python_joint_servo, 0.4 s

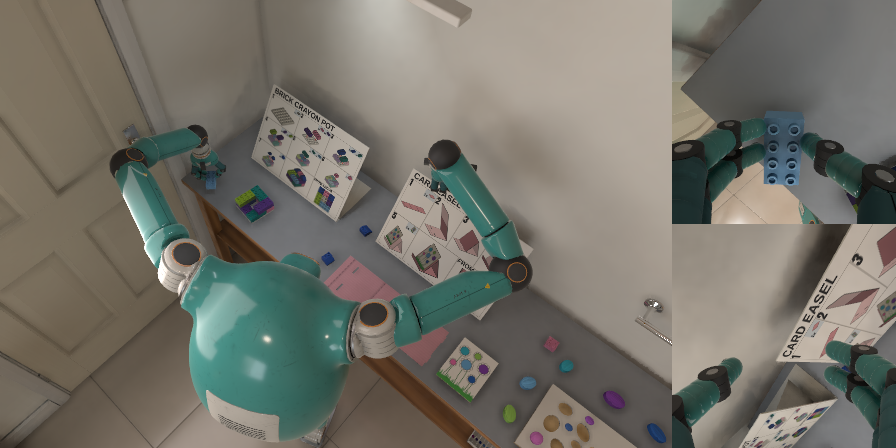R joints 89 76 -45 107 81 -94 -138, 529 -277 1167, 51 -2 -86, -85 -15 -51, 67, tips 0 -43 145, 12 41 146, -12 41 147. L joints 87 75 -106 76 104 -52 126, 519 473 827, 11 4 -99, 36 -93 0, 27, tips 0 22 145, 12 -22 146, -12 -22 146. Torso joints 476. Base. Camera -376 -258 2281, 50 15 -85, 32 -95 2
right.servo_j([1.556, 1.322, -0.790, 1.868, 1.410, -1.648, -2.403])
right.gripper.move(0.067)
right.move_thumb(0.000, -0.043, 0.145)
right.move_index(0.012, 0.041, 0.146)
right.move_middle(-0.012, 0.041, 0.147)
left.servo_j([1.523, 1.312, -1.857, 1.320, 1.818, -0.906, 2.192])
left.gripper.move(0.027)
left.move_thumb(0.000, 0.022, 0.145)
left.move_index(0.012, -0.022, 0.146)
left.move_middle(-0.012, -0.022, 0.146)
torso.move(0.476)
base.move(0.000, 0.000, 0.000)

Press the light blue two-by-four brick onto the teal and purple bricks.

right.servo_j([1.556, 1.322, -0.791, 1.867, 1.409, -1.648, -2.404])
right.move_middle(-0.012, 0.042, 0.146)
left.servo_j([1.574, 1.334, -1.797, 1.404, 1.707, -0.931, 1.499])
left.gripper.move(0.012)
left.move_thumb(0.000, 0.011, 0.141)
left.move_index(0.012, -0.013, 0.144)
left.move_middle(-0.012, -0.014, 0.144)
